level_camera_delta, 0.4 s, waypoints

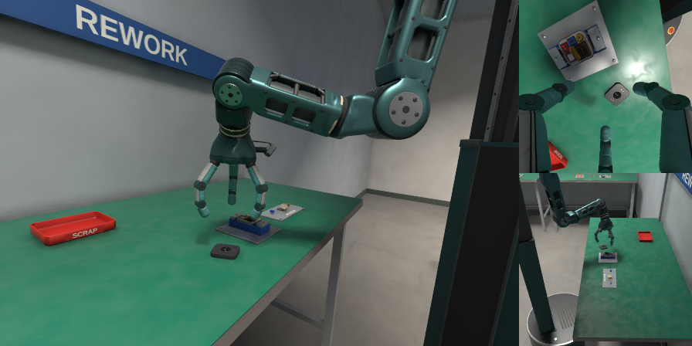R -50 151 498, 0 100 0, 7 0 -100, 97, tips 0 -60 153, 48 28 153, -48 28 153. Base. Camera 1036, 1 15 99, 100 -7 0

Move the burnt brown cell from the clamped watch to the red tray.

R509500518500483500468t500513500i484491489m516490489 B500500500
